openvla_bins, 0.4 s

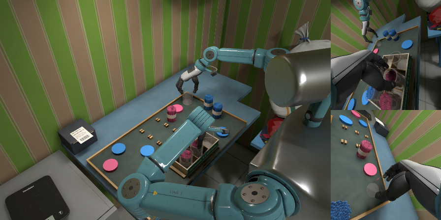R 113 -95 1259, 2 77 64, -100 4 -1, 48, tips 15 13 125, 22 76 125, 4 76 125. L 126 116 963, 5 77 63, 3 63 -78, 45, tips 15 -16 124, 21 -75 125, 4 -76 125. Base. Camera 824, -2 -77 -64

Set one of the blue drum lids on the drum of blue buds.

128 116 96 128 128 128 83 129 137 127 128 124 127 128 127 128 91 117 125 128 127 129 172 128 134 128 128 119 128 128 121 128 128 128 128
